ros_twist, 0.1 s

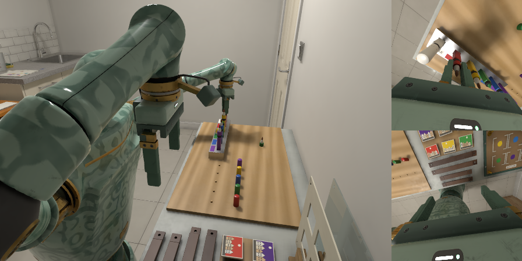R 377 -164 341, 0 0 -100, 0 -100 0, 110. L 417 645 131, 1 0 -100, 41 -91 1, 18. Base. Camera 512 -542 590, -18 88 -43, 98 20 -1

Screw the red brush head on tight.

right_twist: {linear: {x: 0.000, y: 0.000, z: 0.000}, angular: {x: 0.00, y: 0.00, z: 0.00}}
right_gripper: {position: 0.110}
left_twist: {linear: {x: -0.005, y: 0.001, z: -0.001}, angular: {x: 0.02, y: -0.02, z: -2.07}}
left_gripper: {position: 0.012}
cmd_vel: {linear: {x: 0.000, y: 0.000}, angular: {z: 0.00}}
